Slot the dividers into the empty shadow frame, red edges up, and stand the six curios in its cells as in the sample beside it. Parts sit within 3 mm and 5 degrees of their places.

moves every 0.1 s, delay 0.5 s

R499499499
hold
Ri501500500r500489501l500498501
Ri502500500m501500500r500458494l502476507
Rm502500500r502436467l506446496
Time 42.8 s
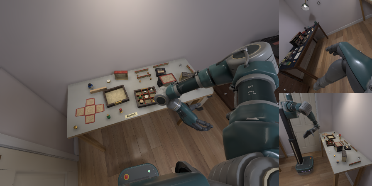C556 R581634307592537517516504401096t515488623i521606624m504606625r487607622l472604602e585560313

Rm502500500r503447447l507438468
Ri501500500r502475452l504460454
hold
R499500498l501500485
Rr500500498l501500497
Rl501500498
R498500499501500500500
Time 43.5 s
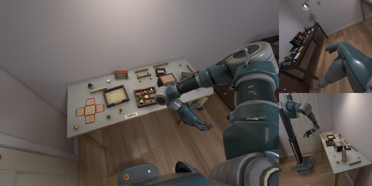C556 R581634307592537517516504401096t515488623i523606624m506606625r489544593l477552599e585560313

R496501499502500501500l500500498
R493503499503500502500l500500498e501504499
R490504500504501502500e501505499
R488505500505501502500e500508499
R486506500506502503500e499509499
R484506500506502504500e501509498
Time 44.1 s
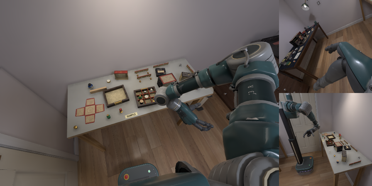C556 R581634307592537517516505401096t515488623i524605624m506606625r490540567l479539562e585560313

R481507500508503505500e502511497
R479508500509503505500e501513497
R478508500510504506500e500513497
R476508500510505507500e501514496
R475507501511507507500e502515495
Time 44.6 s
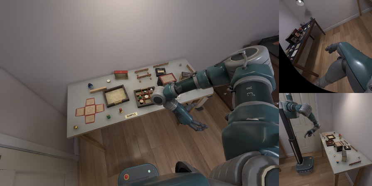C556 R576636307590539518514513402096t515488623i524605624m506606625r490540567l478539560e585563313

R474507501512508507500e503516494
R473506502513510507500e502516494
R472505502513511508500e502518493
R472504503513513508500e503519491
R473503503513515508500e503519490
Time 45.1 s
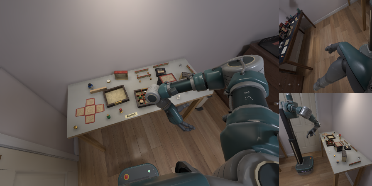C556 R565641308587545519505530405096t515488623i524605624m506606625r490540567l478539560e585570311

R475502504513517508500e503519489
R476501505513519508500e504520488
R478500507513521508500e505520487
R480498508513522508500e505519486
R483496510512524507500e505519484
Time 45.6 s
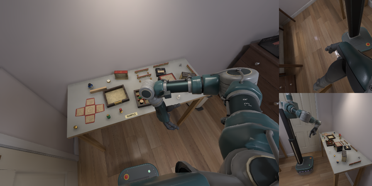C556 R550644309583554513481550415096t515488623i524605624m506606625r490540567l478539560e585579308

R487496511511527506500e505519483
R491496512511529506500e506518482
R495495514510530506500e507517481
R500494515509531505500e507517480
R504494517509532504500e507516479
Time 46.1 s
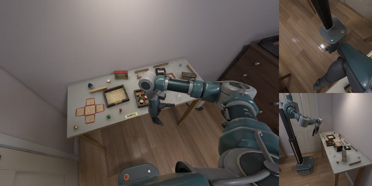C556 R538645313577564497446561442096t515488623i524605624m506606625r490540567l478539560e587589301

R508494520509535504500e507515479
R512494527510539504500e506514479
R517495533511542504500e504514479
R522496535511543504500e503513479
R530497534510544504500e504512478
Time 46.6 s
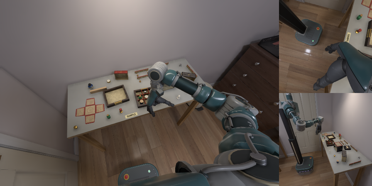C556 R534643319560574471421561491096t515488623i524605624m506606625r490540567l478539560e590599292

R538496532510544504500e504512478
R545496529509544503500e504511478
R551496525508544503500e504509478
R557497520508543503500e505508477
R563497515508542503500e505507476
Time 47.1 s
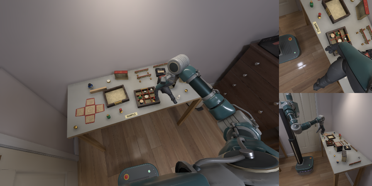C556 R541641334525585453435551557096t515488623i524605624m506606625r490540567l478539560e592607280

R567497509508541502500e504506477
R569496503508539502500e504505477
R571496497507538502500
R572495491507537501500
R571494485507535500500
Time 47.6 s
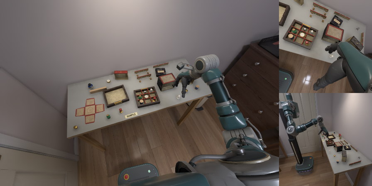C556 R565640349482591464497537593096t515488623i524605624m506606625r490540567l478539560e595612268

R569493481507532499500e504501479
R566493477507531499500e505500480
R562492474507529499500e504500481
R558491471507527498500e503500482
R553490470507524498500e503499484
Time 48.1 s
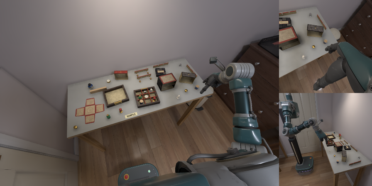C556 R602639352463593497560527575096t515488623i524605624m506606625r490540567l478539560e597615256

R548490470506522498500e502498486
R544491470505520497500e502498487
R538491472505518497500e503498488
R533491474505515498500e502498490
R528491476504513498500e502498492
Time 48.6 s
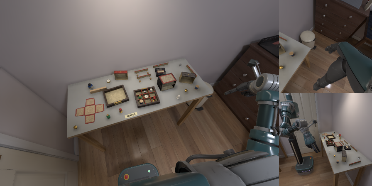C556 R638635340471591528592519534096t515488623i524605624m506606625r490540567l478539560e598615246

R522493479503511498500e502498493
R517494483503509498500e502499495
R512495487502507498500e501499497
R507497492501504499500e501498499
R503498496
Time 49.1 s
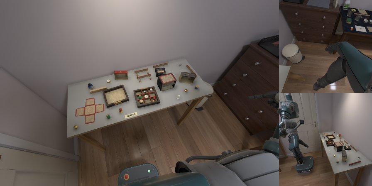C556 R661630326488588545599513502096t515488623i524605624m506606625r490540567l478539560e599615238

hold
hold
hold
hold
hold
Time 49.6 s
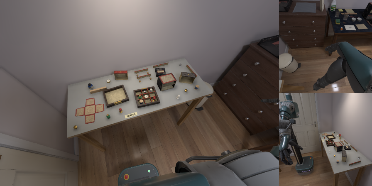C556 R671628318497586550599511487096t515488623i524605624m506606625r490540567l478539560e599615235

R497498499
hold
hold
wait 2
B503496507
B508489518
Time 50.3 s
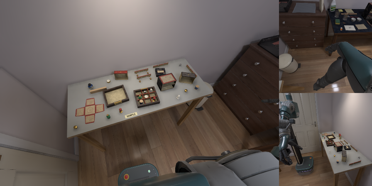C556 R671627318497586550599511487096t515488623i524605624m506606625r490540567l478539560e599615235

B514480532
B519473544
B524467554
B528463562
B530460566
B531459568
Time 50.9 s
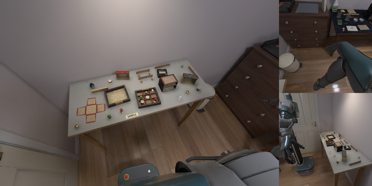C556 R671627318497586550599511487096t515488623i524605624m506606625r490540567l478539560e600615235

B530460567
B529463563
B526467557
B522471549
B516477538
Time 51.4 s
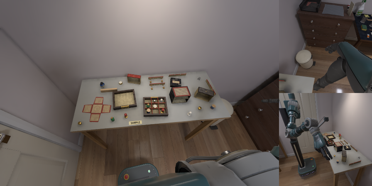C556 R671627318497586550599511487096t515488623i524605624m506606625r490540567l478539560e597615231

B511484526
B505493512
hold
hold
hold
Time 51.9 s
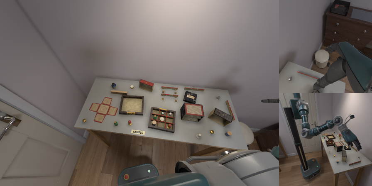C556 R670627317497587550599511487096t515488623i524605624m506606625r490540567l478539560e598615232

hold
hold
hold
hold
hold
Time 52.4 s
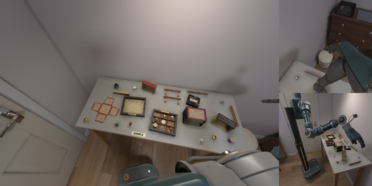C556 R671627317497586550599511487096t515488623i524605624m506606625r490540567l478539560e599615235

hold
hold
hold
R499504500e501504501
R499510500e501510501
R499517499e501517501
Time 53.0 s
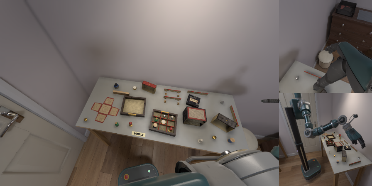C556 R671627318497586550599511487096t515488623i524605624m506606625r490540567l478539560e599615235

R499522499e500521501
R499526499e499523501
R498525500e500522501
R498522500e501521501
R499520499e501520501
R499519499e501520502
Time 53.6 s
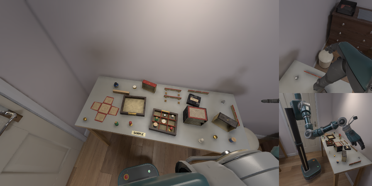C556 R671628318497586550599511487096t515488623i524605624m506606625r490540567l478539560e599615235

R499519500e501520502
R499520500e501520501
R499520499e501520501
R499520499e501520501
R499519499e501520501
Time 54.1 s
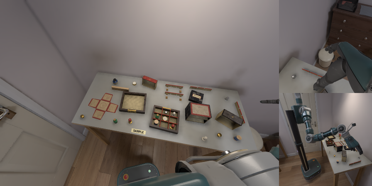C556 R671629317497587550599511487096t515488623i524605624m506606625r490540567l478539560e599615235

R499518500e502519501
R499513500e504518502
R498507500e503511502
hold
R499499499
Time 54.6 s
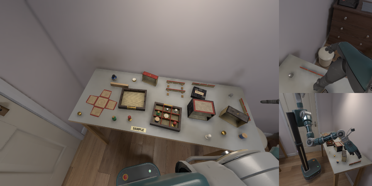C556 R671629317497587550599511487096t515488623i524605624m506606625r490540567l478539560e599615235

hold
hold
R499501500i500498501
R499503501t500506501i500491501m500494500
R499506502t500511501i500486501m500488500
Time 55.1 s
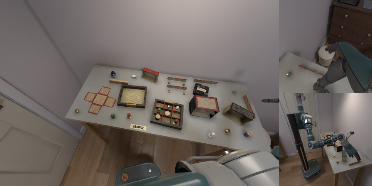C556 R671627318497586550599511487096t515488623i524605624m506606625r490540567l478539560e599615235

R498508504t500511501i500488500m500488500
R498511504t500512500i500490499m500488500
R499516505t500513500i500489500m500488500
R499521507t500513500i500488500m500488500
R499523507t500513500i500487500m500488500
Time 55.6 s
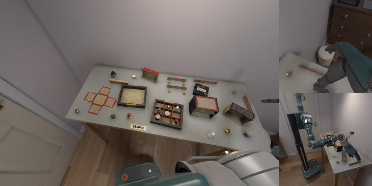C556 R671628318497587550599511487096t515489623i524603625m506605625r490540567l478539560e599615235

R498523507t500512500i500488500m500488500
R498522506t500510500i500488500m500488500
R499521506t500509500i500489500m500488500
R499519505500501500500t500509500i500495500m500490500
R499515505t500508500i500496500m500495500e499500504
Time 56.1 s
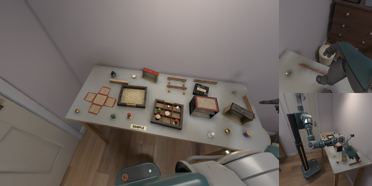C556 R671635321497587550599511487060t515509624i524582625m506585625r490540567l478539560e597616237

R498512505t500503500m500497500
R499510503t500501500i500499500
R499506502t500504499i500497499m500496499r500500499l501500499
Rt500502500i500499500m500499500
Rt500504499i500498499m500498499
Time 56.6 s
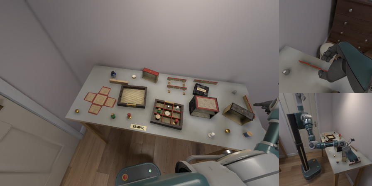C556 R671647324497587550599511487028t515524624i524565625m506567626r490540567l478539560e595619240

Rt500500501i500501500m500501500
hold
Ri500502501
hold
hold
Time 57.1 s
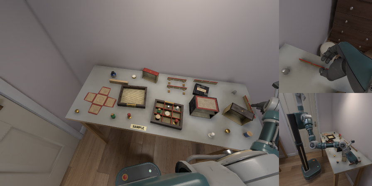C556 R670652326497587550598511487018t515530624i524562625m506563625r490540566l479539560e594619241

Rt500500499
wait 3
R498500499t500501500i500498500
R497501499t500503500m500499500r500501499l500500499
R497504501t500500501m501500500r500501500l500500501
R498508503501500499500t500502500i500498500m500499500r500501499l500500499
R499512505t499500500i500500499r500500501l500500501
R500515507t500501500i500500499
R501514507i500501500
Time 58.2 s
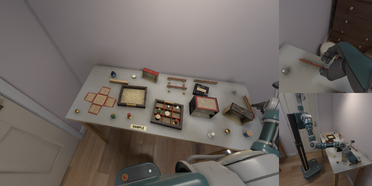C556 R670652326497587550598511487018t515530624i524563626m506564625r490540566l479539559e594619241

R501511505
R500507503
R500505502
Rt500499500
R499500500
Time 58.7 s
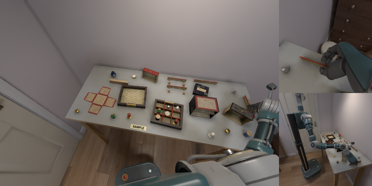C556 R670658329498586551599510487015t515532624i524562625m506563625r490540566l479539560e593620243

hold
hold
Rt500503500i500497500m500498500
Rt500506500i500495500m500496500
Ri500495500m500496500
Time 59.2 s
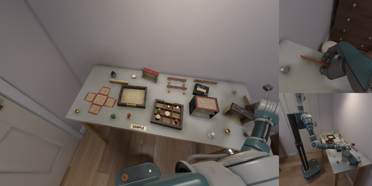C556 R671662330498586551599510487016t515531625i524563625m506563625r490540566l479539560e592620245

Rt500505500i500494500m500496500
Rt500505500i500494500m500496500
Rt500505500i500494500m500496500
Rt500505500i500495500m500496501
Rt500500499i500499499m500495500
Rt500504499i499497499m500499500
Rt500507498i499497499m500500499r500500498l500500498
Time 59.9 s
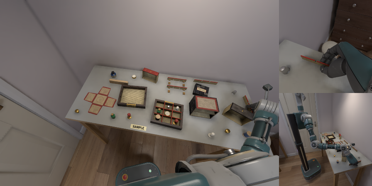C556 R671662330498586551599510487006t515537625i524557626m506559625r490540566l479539560e592620245

R499498499i499497499r500500497
R499489499l501500497
R498478500t501505498m500498498l501501498
R492466501500498500500
R484459501500497500500e507495493
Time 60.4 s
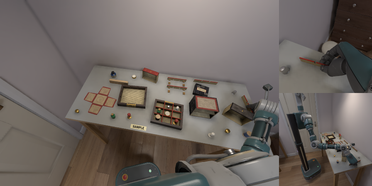C556 R671662330498586551599510487001t515538625i524553626m506554626r490540566l479539560e592620245

R475457502500496500500
R467460503500494500500
R458470504500492499500
R452480506500490499500
R448489507500489500500r500501499e492506490
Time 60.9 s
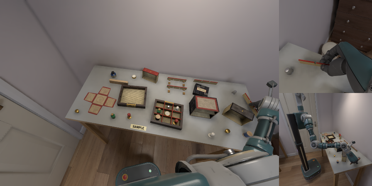C556 R669653330497586551599510488000t515540625i524553626m506556625r490540563l479540557e593620244

R447494507500488500500e492506489
R447496507500487499500e491506490
R447496507500486499500e491506491
R447496507501486499500e493504493
R447497507501485499500
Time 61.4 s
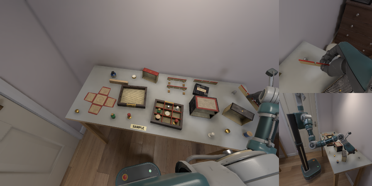C556 R651635333493586550600509499000t515540624i524553626m506556625r490540563l479540557e592621240

R447498507500484499500
R447498506500484499500
R447499506500485499500
R447499507500485499500e498501501
R447499508500484499500e500500503
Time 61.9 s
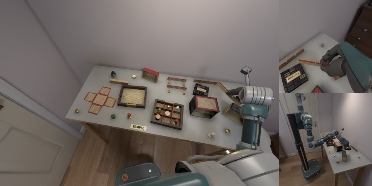C556 R623633337483586547597507522000t515540624i524553626m506556625r490541562l479540556e587624235

R448500507501483499500e500500504
R447501507501484499500
R447502507500484499500
R447503507500484499500
R448505507500484499500
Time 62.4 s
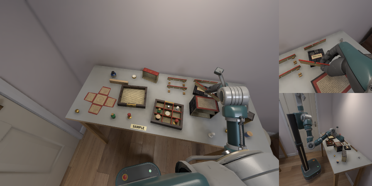C556 R595632341473587541587504548000t515540624i524553626m506556625r490541562l479540556e585626234

R448507507500485499500
R448508507500485500500
R448508507501485500500e493503516
R448508507501486499500e491503517
R448509507501487499500
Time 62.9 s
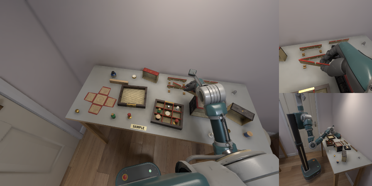C556 R567633345464588532569502572000t515540624i524553626m506556625r490541562l479540556e583627238

R448509507500487499500
R448509507500487499500
R448508507501488499500
R448508506501489499500
R449509506500490499500
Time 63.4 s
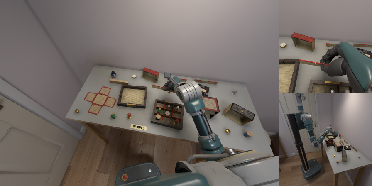C556 R539637349458588522547501588000t515540624i524553626m506556625r490541562l479540556e578629247

R452512506500491500500
R459514505500492500500
R476517503
R492519500
R499513498
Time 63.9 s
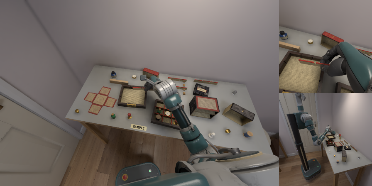C556 R511643353456589512526500597000t515540624i524553626m506556625r490541562l479540556e567631257

hold
hold
R500498500500503500500
R501495502499507499500e495500503
R502494502498509499500e495499506
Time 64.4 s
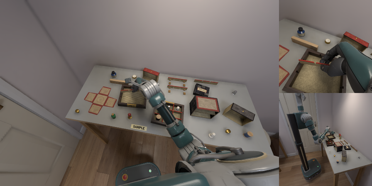C556 R495651355456589507516500599000t515540624i524553626m506556625r490541562l479540556e558632261

R501494502498508499500e497499507
R500496500499505500500e498499504
hold
hold
hold
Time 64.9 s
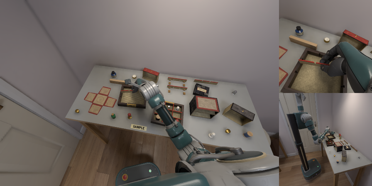C556 R495652356456590509520500598000t515540624i524553626m506556625r490541562l479540556e557633261

hold
hold
hold
R499500499
hold
hold
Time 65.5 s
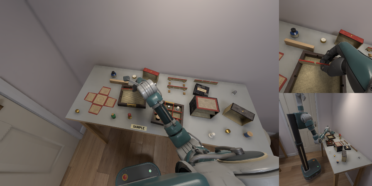C556 R496650356457590510528502596000t515540624i524553626m506556625r490541562l479540556e556632263

hold
R499499498500501500500
R499499498500502500500
R499500498
hold
R500502499
R499502499
R499502499500501500500
R498502500
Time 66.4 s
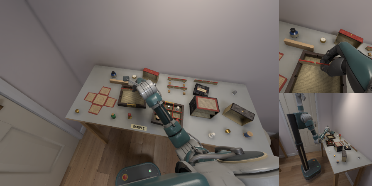C556 R496650356457590511529502596000t515540624i524553626m506556625r490541562l479540556e555633262

R498503500
R497502499
R497502499
R498503499500499500500
R499503500
